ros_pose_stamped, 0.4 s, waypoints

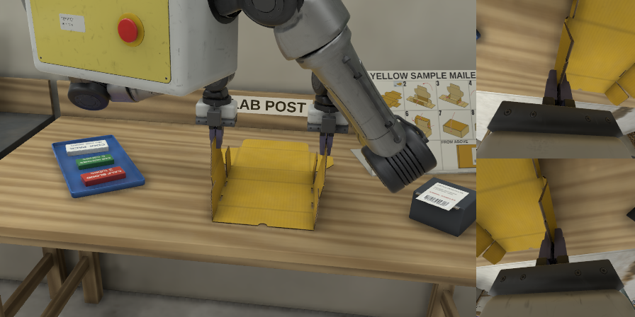R 436 -214 141, 0 -1 -100, 34 -94 1, 3. L 343 37 140, -1 0 -100, 34 -94 0, 2. Base. Camera -663 -528 608, 82 41 -41, 46 -89 2
right_pose: {position: {x: 0.4356, y: -0.2145, z: 0.1413}, orientation: {x: 0.985, y: 0.174, z: 0.000, w: 0.005}}
right_gripper: {position: 0.0025}
left_pose: {position: {x: 0.3427, y: 0.0374, z: 0.1402}, orientation: {x: -0.985, y: -0.173, z: 0.002, w: 0.002}}
left_gripper: {position: 0.0024}
base: {forward: 0.0000, left: 0.0000, turn_left: 0.000}

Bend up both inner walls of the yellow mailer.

right_pose: {position: {x: 0.4485, y: -0.2528, z: 0.1213}, orientation: {x: 0.985, y: 0.175, z: -0.001, w: 0.000}}
right_gripper: {position: 0.0024}
left_pose: {position: {x: 0.3289, y: 0.0775, z: 0.1202}, orientation: {x: -0.985, y: -0.174, z: 0.002, w: 0.002}}
left_gripper: {position: 0.0000}
base: {forward: -0.0002, left: -0.0002, turn_left: 0.000}
